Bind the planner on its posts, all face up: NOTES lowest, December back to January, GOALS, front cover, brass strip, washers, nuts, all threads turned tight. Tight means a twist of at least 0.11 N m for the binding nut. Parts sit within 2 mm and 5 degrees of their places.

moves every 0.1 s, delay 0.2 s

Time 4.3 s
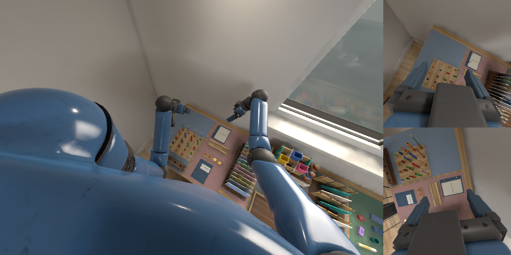C559 R567671371470593522559500581094e566623282 L485656371526582551594491467094e457652277

B507508504
hold
hold
hold
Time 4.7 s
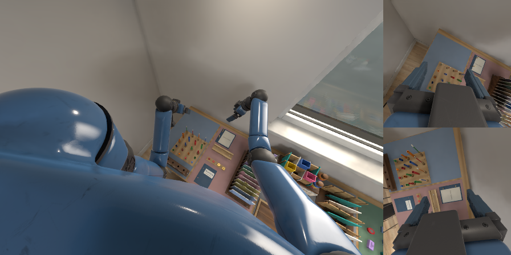C559 R567672371470593522559500581094e567623280 L485656371526582550594491467094e458652276

hold
hold
hold
hold
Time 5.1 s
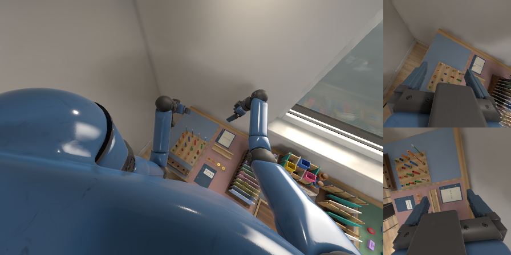C559 R567671372469593522559500581094e566624282 L485655372525582551594491467094e457652277

R500503500e500503500 L500503500e500503500
R500508499e500508500 L500508499e500508500
R501513499e500514500 L500513499e500514500
R500518499e500519500 L500517499e500518500
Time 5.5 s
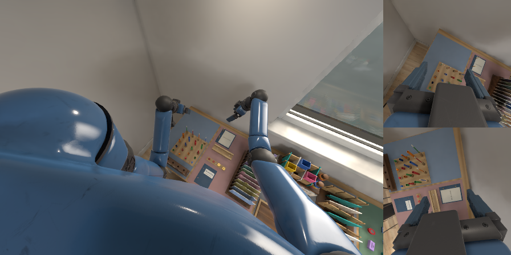C559 R567672371470593522559500581094e567624281 L485656371526582551594491467094e457653276

R500522500e500521500 L500522500e500521498
R500525501e500521500 L500525501e500521497
R500524501e500520500 L500524500e500521498
R500521500e500521500 L500521499e500521499
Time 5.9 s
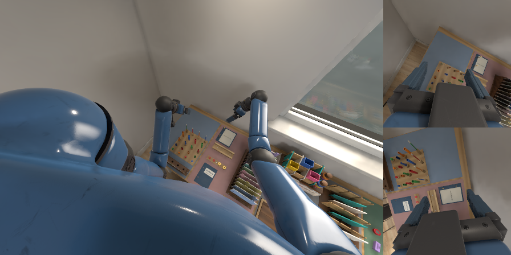C559 R567673371470593522559500581094e566625281 L485657371525582551594491467094e457653276

R500519499e500521500 L500520499e500521500
R500519499e500521500 L500520500e500520500
R500519499e500520500 L500518500e500520501
R500520500e500520500 L500519500e500520501
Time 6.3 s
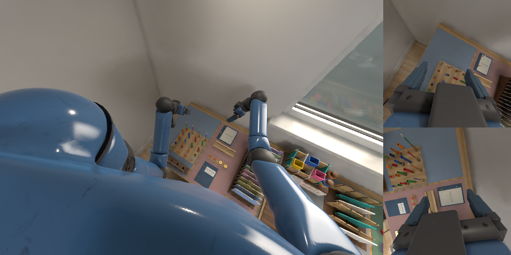C559 R567673372470593522559500581094e566625281 L485657371525582551594491467094e457653275

R500521500e500520500 L500520500e500520500
R500519500e500520500 L500519500e500520500
R500519500e500520500 L500519500e500520500
R500519500e500520500 L500519500e500520500
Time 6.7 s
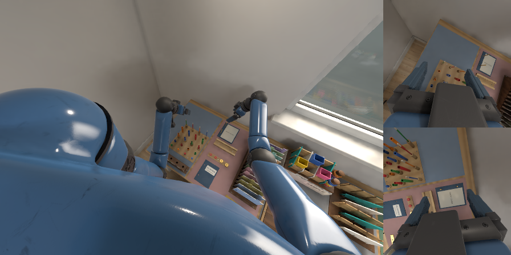C559 R567673371470593522559500581094e566625281 L485657371525582551594491467094e457653275

R500519499e500520500 L500519499e500520500
R500519499e500520500 L500520500e500520500
R500520500e500520500 L500520500e500520500
R500519500e500520500 L500519500e500520501
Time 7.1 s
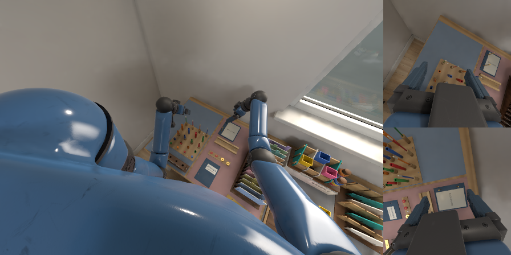C559 R567673371470593522559500581094e566625281 L485657371525582551594491467094e457653276

R500519500e500520500 L500519500e500520500
R500519500e500520500 L500518499e500520500
R500515500e500520500 L500515499e500520503
R500509500e500515500 L500510500e501515504
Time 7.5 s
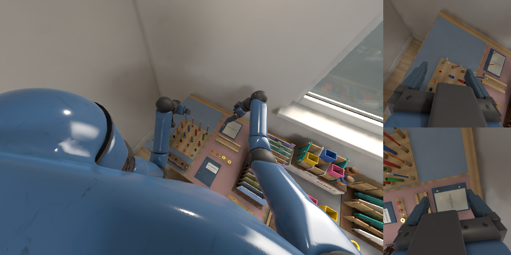C559 R567673371470593522559500581094e566625281 L485657371525582551594491467094e457653276

Le500507502
hold
hold
hold
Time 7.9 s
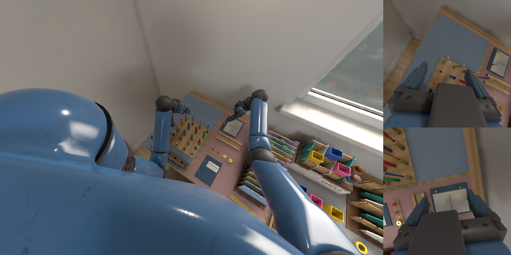C559 R567671372470593522559500581094e566623281 L485655371525582551594491467094e457652277

hold
R500504500
R500507501
R499508501
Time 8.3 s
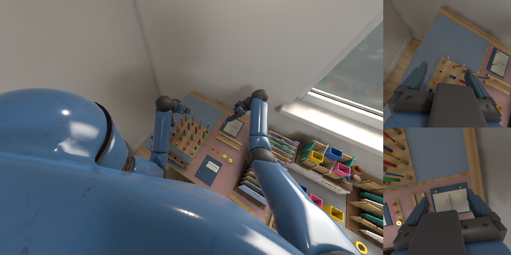C559 R567671372470593522559500581094e566623281 L485655371526582551594491467094e457652277

R499509502
R499510502
R499509502
R499508502
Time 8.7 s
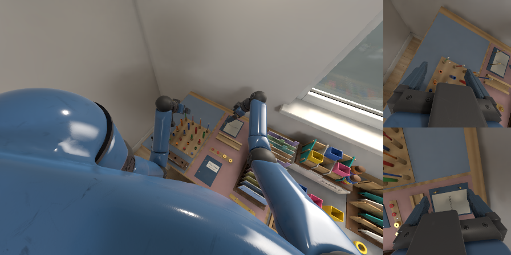C559 R567675372470593522559500581094e566623282 L485656371525582551594491467094e457652277

R498506502
R498503501
hold
hold
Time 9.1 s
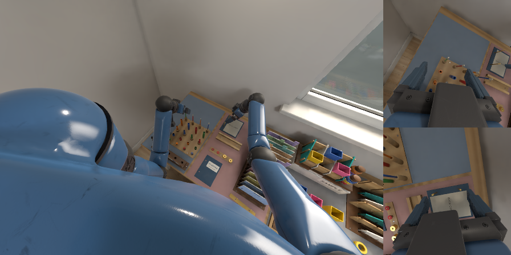C559 R566679373470593522559500581094e566622282 L485656371525582551594491467094e457652277

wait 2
R500500499
hold
R501500499
hold
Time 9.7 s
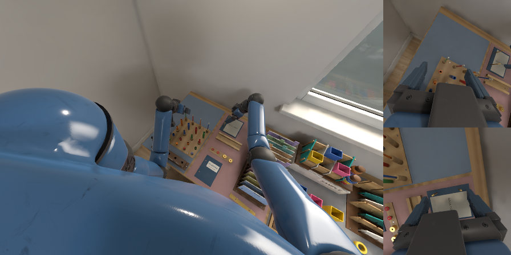C559 R566679373470593522559500581094e566623282 L485656371525582551594491467094e457652277

hold
hold
R498505500500499500500
R496512501
R493518503
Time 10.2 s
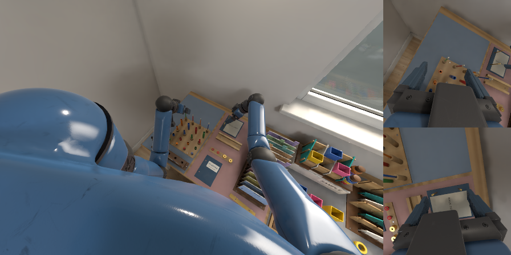C559 R566679373470593522559500581094e566622282 L485656371525582551594491467094e457652277

R492522505
R493521504
R495515503
R497509502
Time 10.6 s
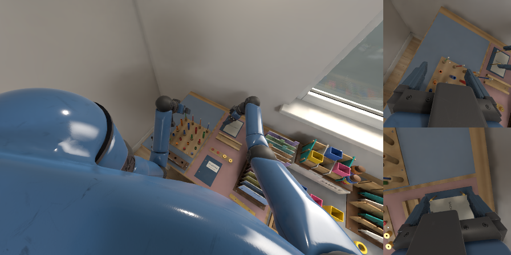C559 R563689375469593522558500581094e565620285 L485656371525582551594491467094e457652277

R499504501500500500481
hold
hold
hold
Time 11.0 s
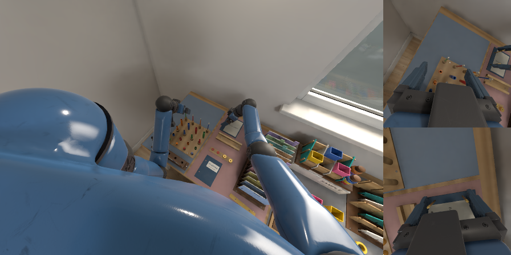C559 R562691375469593522558500581094e565618286 L485656371525582551594491467094e457652277

hold
hold
hold
R502499502500503500500
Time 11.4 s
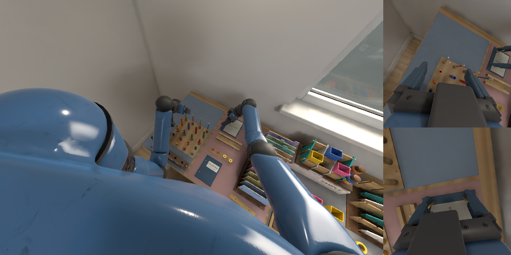C559 R562691375469593522558500581084e565618286 L485656371525582551594491467094e457652277

R505498506500506500500
R509498509500511499500
R512498512500516499500
R515499513500522500500
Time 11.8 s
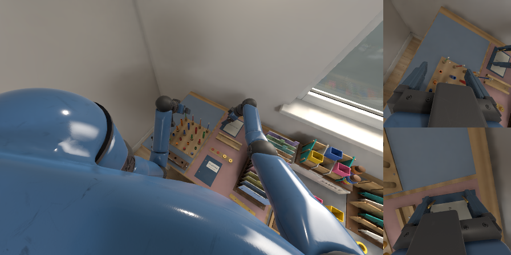C559 R564691377472593524566500575084e565616287 L485656371525582551594491467094e457652277

R518498513501527500500
R519499510500530500500
R519499507500531500500
R519499503500532499500
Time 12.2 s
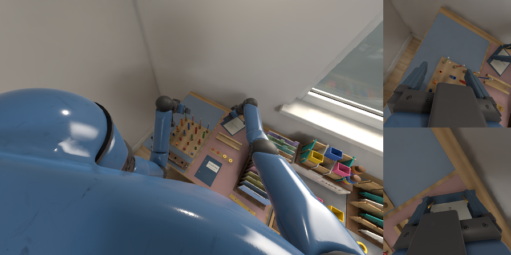C559 R572691383483593533589500545084e566616287 L485656371525582551594491467094e457652277

R517500498500533499500
R514499493500531500500
R512499489500529500500
R509499488500524500500
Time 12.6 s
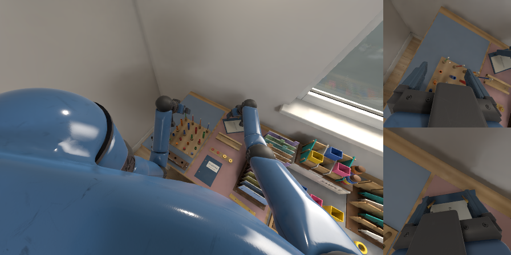C559 R579691382501593537600500498084e564622282 L485656371525582551594491467094e457652277

R506499488500519500500
R503500491500513500500
R501502493500507500500
R500501496500503500500
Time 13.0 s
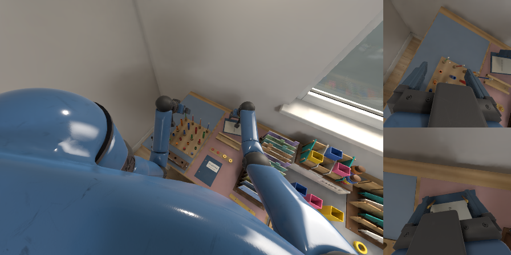C559 R582691377512593536595500468084e562628278 L485656371525582551594491467094e457652277

hold
hold
R500500500500500500510
hold
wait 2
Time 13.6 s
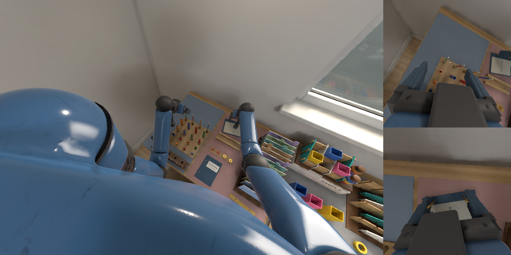C559 R582691376513593536594500466084e561629277 L485656371525582551594491467094e457652277

hold
hold
R500499500
R499496499
R498490496
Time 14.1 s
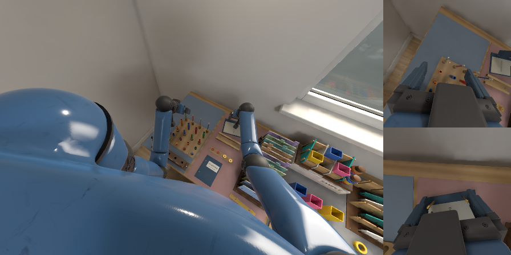C559 R582691376513593536594500466094e561628277 L485656371525582551594491467094e457652277

R497479491
R496470488
R497479491
R499493497499500500500
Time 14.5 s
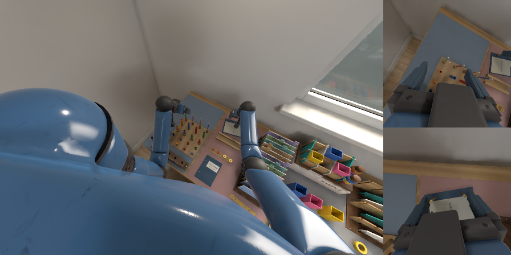C559 R581682373513592536594500466094e560632273 L485656371525582551594491467094e457652277

hold
R500500501
hold
hold
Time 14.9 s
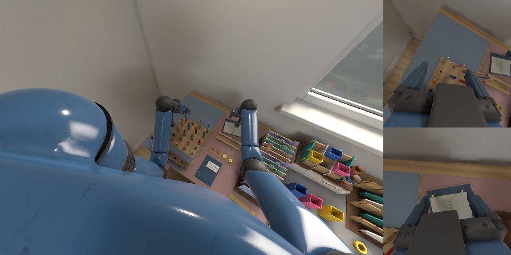C559 R581681372513593535594500466094e560632273 L485656371525582551594491467094e457652276

R500498499 L500498499
R500493499e500494499 L500493499e500494500
R500487500e500486500 L500487500e500486500
R500481500e500481500 L500481500e500481500
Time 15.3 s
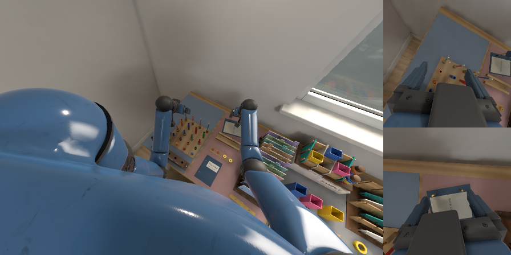C559 R581680372513593535594500466094e560632273 L485655371525582551594491467094e457652277

R500476500e500480500 L499476500e500480502
R500474500e500480500 L500474500e501479503
R500477500e500480500 L500477500e500479501
R500480499e500480500 L500480500e500480500
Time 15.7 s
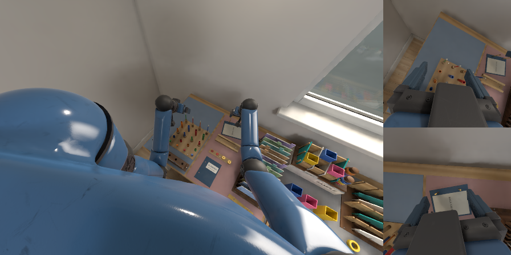C559 R581679373513593535594500466094e560632273 L485654371526582551594491467094e457652278

R500481500e500480500 L500481500e500480499
R500480500e500480500 L500480499e500480499
R500480500e500480500 L500480499e500480499
R500480499e500480499 L500479500e500480500
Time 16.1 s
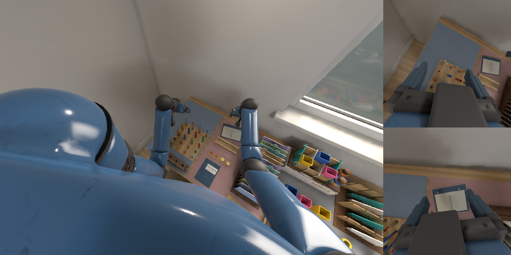C559 R581679372513593535594500466094e560632273 L485654371525582551594491467094e457652278

R500479499e500480499 L500479500e500479500
R500479500e500479500 L500479500e500479500
R500480500e500479500 L500480500e500479499
R500482500e500480500 L500482500e500480498
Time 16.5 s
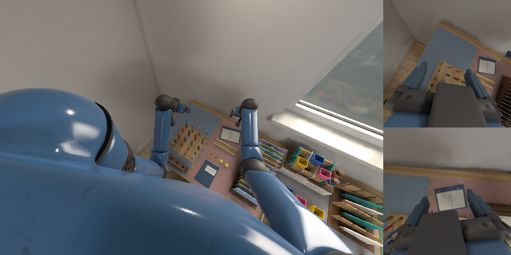C559 R581679372513593535594500466094e560632273 L485654371525582551594491467094e457652278

R500487500e500481499 L500487500e499481496
R500493500e500489499 L500494499e499489497
hold
hold
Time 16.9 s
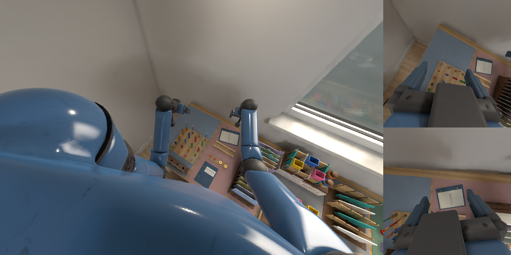C559 R581681373513593535594500466094e560632273 L485656371525582551594491467094e457652277

L500498501
hold
R500499499500500500460
R502499492499496499460
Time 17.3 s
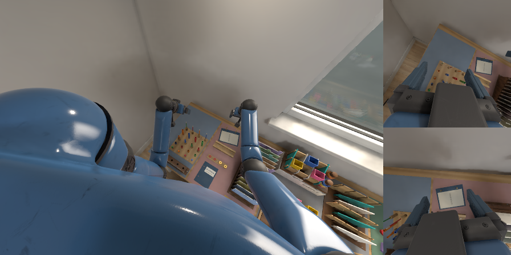C559 R581681372513593535594500466094e560632273 L485656371525582551594491467094e457652277

R506500482497491498460
R511500472495487496500
R514500464493483495500
R516500457492479495460
